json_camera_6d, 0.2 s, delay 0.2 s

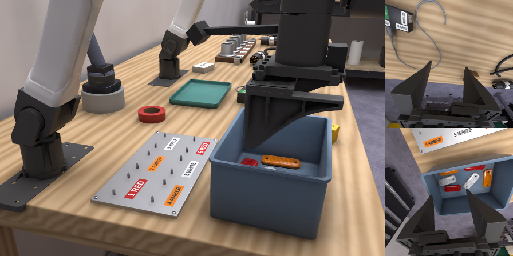R 82 0 468, -1 93 38, 32 -35 88, 75. L 252 -220 990, 1 91 42, 34 -40 85, 75. Camera 1104, 1 -92 -40
{"right": {"position": [0.082, 0.000, 0.468], "rotation": [-0.947, -0.132, 0.293, 0.321, -0.353, 0.879], "gripper": 0.075}, "left": {"position": [0.252, -0.220, 0.990], "rotation": [-0.942, -0.132, 0.308, 0.335, -0.401, 0.852], "gripper": 0.075}}

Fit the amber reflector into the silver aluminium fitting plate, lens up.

{"right": {"position": [0.091, -0.004, 0.483], "rotation": [-0.741, -0.258, 0.620, 0.671, -0.273, 0.689], "gripper": 0.075}, "left": {"position": [0.252, -0.220, 0.990], "rotation": [-0.942, -0.132, 0.308, 0.335, -0.401, 0.852], "gripper": 0.075}}
